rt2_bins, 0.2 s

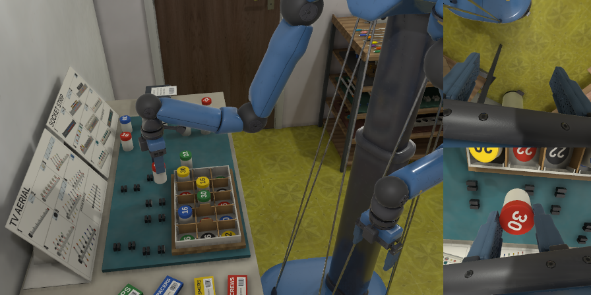R 476 -404 167, 0 -1 -100, 26 97 -1, 43. L 170 210 117, 0 0 -100, 5 100 0, 94. Base. Camera 885 564 1042, -44 -65 -62, -81 58 -3

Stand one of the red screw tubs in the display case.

0 118 161 128 128 128 74 169 128 128 128 128 128 128 0 128 128 128
